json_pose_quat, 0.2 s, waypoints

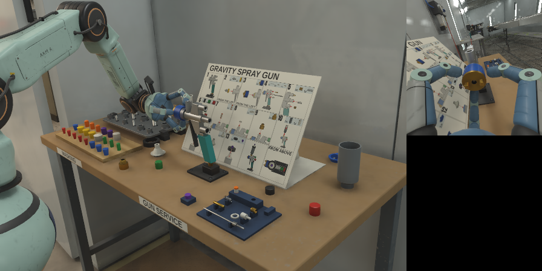R 485 -2 944, -1 -100 -1, -72 1 -70, 49, tips 0 -32 134, 28 17 133, -29 16 133. Base. Camera -170 -836 1268, 62 70 -35, 73 -68 -7
{"arm": {"position": [0.485, -0.002, 0.944], "rotation": [0.278, 0.271, -0.656, 0.648], "gripper": 0.049, "thumb": [0.000, -0.032, 0.134], "index": [0.028, 0.017, 0.133], "middle": [-0.029, 0.016, 0.133]}, "base": [0.000, 0.000, 0.000]}

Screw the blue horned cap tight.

{"arm": {"position": [0.485, -0.003, 0.944], "rotation": [0.429, 0.426, -0.570, 0.557], "gripper": 0.050, "thumb": [0.000, -0.033, 0.134], "index": [0.029, 0.017, 0.133], "middle": [-0.029, 0.017, 0.134]}}
